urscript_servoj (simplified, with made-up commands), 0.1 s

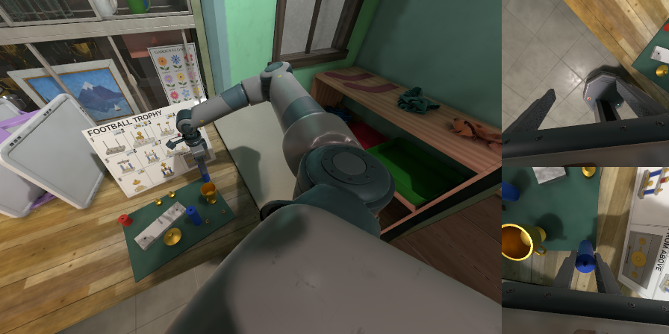R joints 86 55 -107 102 -97 71 -14, 575 -350 100, -1 0 -100, 89 -45 -1, 35. L joints 109 72 -84 131 -70 104 -96, 410 366 395, 0 0 -100, 37 -93 0, 128. Torso joints 850. Base. Head -55 50. Camera 100 -63 712, 37 -53 -76, -82 -57 0
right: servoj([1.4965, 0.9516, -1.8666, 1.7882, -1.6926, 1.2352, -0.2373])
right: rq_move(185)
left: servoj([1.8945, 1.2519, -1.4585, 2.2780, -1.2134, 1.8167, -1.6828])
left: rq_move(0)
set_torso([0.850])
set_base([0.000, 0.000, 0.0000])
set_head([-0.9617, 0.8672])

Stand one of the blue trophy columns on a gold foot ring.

right: servoj([1.5038, 0.9595, -1.8650, 1.7970, -1.6885, 1.2429, -0.2386])
right: rq_move(205)
set_base([0.000, 0.000, 0.0002])
